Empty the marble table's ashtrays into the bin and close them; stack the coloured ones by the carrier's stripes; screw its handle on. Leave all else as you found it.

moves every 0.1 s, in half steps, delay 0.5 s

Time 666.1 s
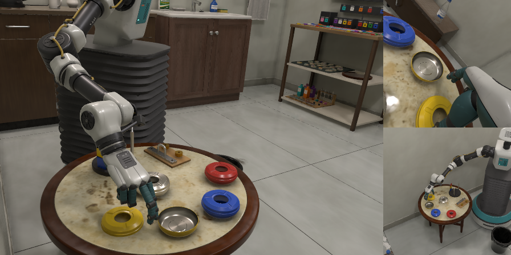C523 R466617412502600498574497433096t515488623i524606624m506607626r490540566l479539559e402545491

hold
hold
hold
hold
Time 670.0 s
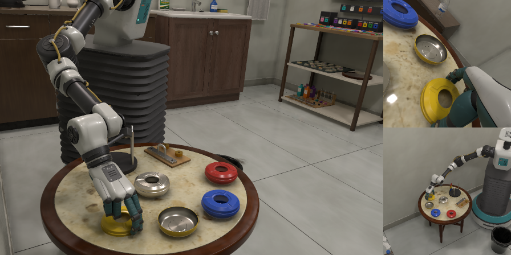C523 R460626413502600498574497433092t515494624i524601625m506601625r490540564l478539558e401547493

R574448506494500494500
R584448508494500494500t502525502r500501497l500501498
R584454508494500494500
R582466506494500492500
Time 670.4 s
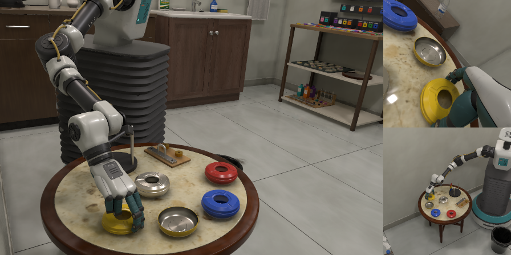C523 R461623413502600498574497433091t515494624i524600625m506600625r490540561l479540555e400546492

R572478506494502494500
R552488506496502496500t500525502r499501499l500501499
R530492504
hold
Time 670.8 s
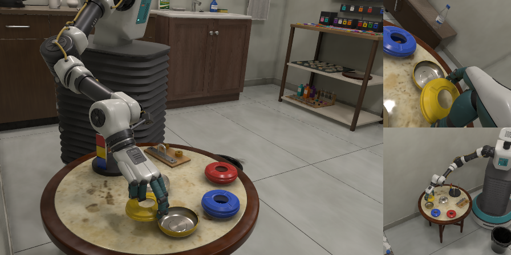C523 R476614413505600495574492433091t515494624i524600625m506600626r490541558l479540553e404547492

R500496502
hold
hold
hold
